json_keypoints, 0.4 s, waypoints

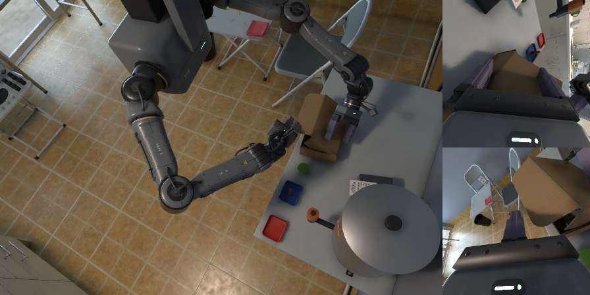R 448 -26 180, -2 87 -49, 90 -19 -38, 0. L 631 -5 109, -9 -82 -56, -60 -41 69, 94. Base. Camera 659 -587 1217, -36 31 -88, 89 41 -22
{"right": {"points": [450.1, -131.1, 238.9, 439.0, -24.5, 184.2, 457.0, -28.4, 176.6]}, "left": {"points": [641.1, 93.7, 176.2, 596.5, -28.4, 148.6, 664.6, 17.8, 69.7]}, "base": [0.0, 0.0, 0.000]}

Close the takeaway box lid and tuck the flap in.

{"right": {"points": [460.0, -128.7, 222.4, 454.9, -21.9, 167.1, 473.1, -26.4, 160.2]}, "left": {"points": [644.4, 89.0, 176.1, 595.6, -31.5, 148.8, 664.7, 12.4, 69.5]}}
